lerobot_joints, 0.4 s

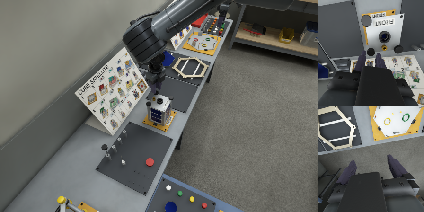R joints -18 102 -44 129 -29 -23 112, 170 -440 278, 0 0 -100, 0 -100 0, 94. L joints 54 45 -100 101 -57 -31 -59, 335 226 173, 0 0 -100, 30 95 0, 30. Torso joints 769. Base. Camera 21 858 862, 27 -59 -76, -90 -43 0
{"right_j1.pos": -17.7, "right_j2.pos": 102.4, "right_j3.pos": -44.2, "right_j4.pos": 128.8, "right_j5.pos": -29.4, "right_j6.pos": -22.5, "right_j7.pos": 112.1, "right_grip.pos": 100, "left_j1.pos": 53.9, "left_j2.pos": 45.3, "left_j3.pos": -100.4, "left_j4.pos": 100.9, "left_j5.pos": -56.6, "left_j6.pos": -30.9, "left_j7.pos": -58.8, "left_grip.pos": 32, "t1.pos": 769.3, "forward.pos": 0.0, "left.pos": 0.0, "turn_left.pos": 0.0}

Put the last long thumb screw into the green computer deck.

{"right_j1.pos": -17.7, "right_j2.pos": 102.4, "right_j3.pos": -44.2, "right_j4.pos": 128.8, "right_j5.pos": -29.4, "right_j6.pos": -22.5, "right_j7.pos": 112.1, "right_grip.pos": 100, "left_j1.pos": 47.8, "left_j2.pos": 46.3, "left_j3.pos": -91.5, "left_j4.pos": 100.6, "left_j5.pos": -60.2, "left_j6.pos": -33.1, "left_j7.pos": -10.8, "left_grip.pos": 32, "t1.pos": 769.4, "forward.pos": 0.1, "left.pos": 0.0, "turn_left.pos": 0.0}
